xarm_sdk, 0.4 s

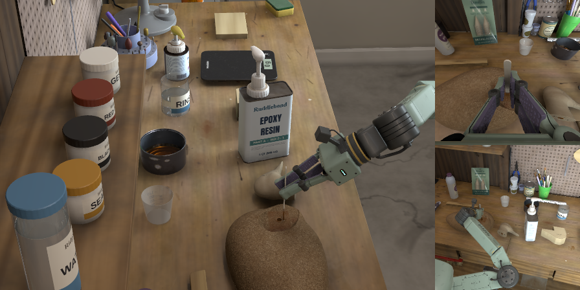R 739 -80 1048, 81 -2 -59, -3 -100 0, 8. Base. Camera 951 1032 1980, -5 -80 -59, -100 7 0
arm.set_servo_cartesian([738.8, -79.8, 1048.4, -180.0, -53.9, -1.6])
arm.set_gripper_position(59)
base.move(0.0, 0.0, 0.0)

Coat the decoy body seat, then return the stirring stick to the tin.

arm.set_servo_cartesian([739.1, -83.8, 1047.4, -179.6, -53.9, -1.8])
arm.set_gripper_position(0)
base.move(0.1, 0.0, 0.0)
